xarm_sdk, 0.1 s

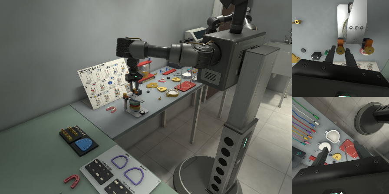R 435 -368 252, 0 0 -100, -85 53 0, 81. L 513 358 142, 0 0 -100, 11 99 0, 31. Base. Camera -458 1040 755, 67 -55 -50, -63 -78 0
right.set_servo_cartesian([434.9, -367.8, 251.6, -179.9, 0.1, -122.2])
right.set_gripper_position(625)
left.set_servo_cartesian([512.5, 358.5, 142.3, -180.0, -0.1, 173.7])
left.set_gripper_position(243)
base.move(0.0, 0.0, 0.0)

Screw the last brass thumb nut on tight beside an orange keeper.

right.set_servo_cartesian([434.8, -367.7, 251.0, -179.9, 0.1, -122.3])
left.set_servo_cartesian([512.4, 358.3, 141.8, -180.0, -0.1, 199.2])
left.set_gripper_position(4)
